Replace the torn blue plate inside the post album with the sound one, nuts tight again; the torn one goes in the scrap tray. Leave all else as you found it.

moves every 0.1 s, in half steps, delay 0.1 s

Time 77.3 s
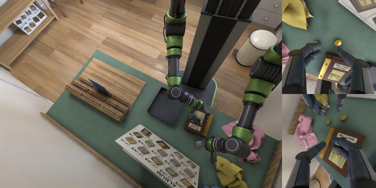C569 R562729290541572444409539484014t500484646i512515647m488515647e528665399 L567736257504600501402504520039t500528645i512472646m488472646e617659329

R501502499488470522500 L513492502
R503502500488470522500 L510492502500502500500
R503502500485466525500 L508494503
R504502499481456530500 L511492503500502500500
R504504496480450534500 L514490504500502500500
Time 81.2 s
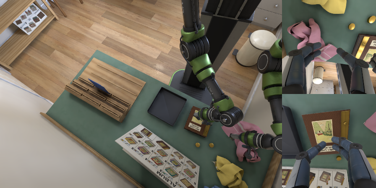C569 R564734292500600500590500456014t500484646i512515647m488515647e545655360 L604725261500600500410500543039t500528645i512472646m488472646e629663340

Ri500501500
Rt500487503i500513503m500513503
Rt500457503i500541503m500541503
Rt500437494i500565494m500565494
Rt500430479i500565485m500565485
Rt500454480i500550479m500550479
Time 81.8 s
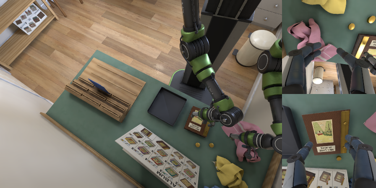C569 R564734292500600500590500456126t500424643i512573646m488573646e545655360 L604725261500600500410500543039t500528645i512472646m488472646e629663340

Rt500473483i500529483m500529483
Rt500489492
Rm500506495
Lt500501501
Ri500501499 Lt500507502i500493502m500494502
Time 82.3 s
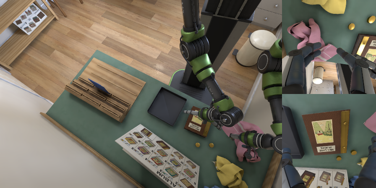C569 R564734292500600500590500456126t500397627i512602629m488601629e545655360 L604725261500600500410500543040t500529645i512472646m488472646e629663340

Lt500518504i500482504m500482504
Lt500534503i500466503m500466503
Lt500539498i500465499m500465499
Li500475497
Lt500515496i500484496m500484496
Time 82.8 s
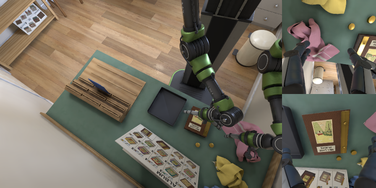C569 R564734292500600500590500456126t500397627i512601629m488601629e545655360 L604725261500600500410500543118t500570647i512434649m488435649e629663340

hold
hold
Rt500505503i500495503m500495503 Lt500496500i500504500m500504500
Rt500513509i500487508m500487508 Lt500488500i500512500m500512500
Rt500513509i500487508m500487508 Lt500488500i500512500m500512500
